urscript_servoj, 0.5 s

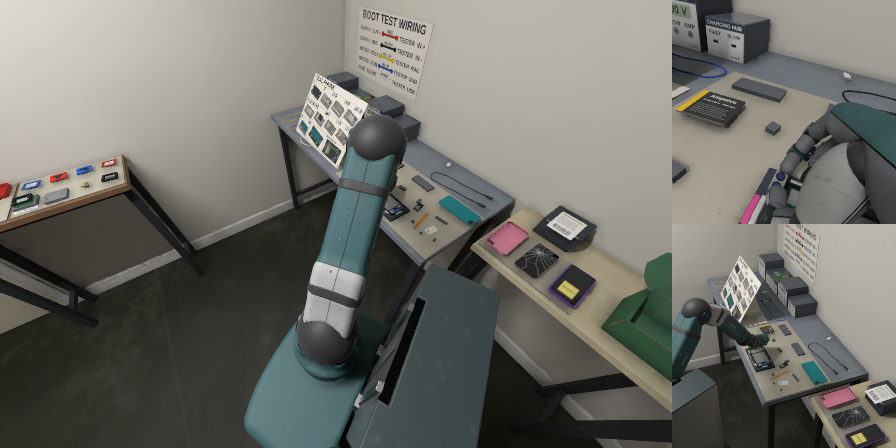R joints 80 38 105 -12 46, 212 -631 890, 48 -23 -84, -42 -91 1, 7, tips 18 30 107, 18 61 108, 6 44 67. Torso joints 592. Base. Head -59 50. Camera -21 106 1540, 33 -55 -77, -86 -51 0
servoj([1.3882, 0.6716, 1.8315, -0.2045, 0.8016])
rq_move(237)
set_thumb([0.018, 0.030, 0.107])
set_index([0.018, 0.061, 0.108])
set_middle([0.006, 0.044, 0.067])
set_torso([0.592])
set_base([0.000, 0.000, 0.0000])
set_head([-1.0349, 0.8736])

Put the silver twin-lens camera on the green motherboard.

servoj([1.3935, 0.7021, 1.8269, -0.2323, 0.7977])
rq_move(255)
set_thumb([0.017, 0.034, 0.106])
set_index([0.018, 0.058, 0.107])
set_base([0.000, 0.000, 0.0007])
set_head([-1.0335, 0.8746])
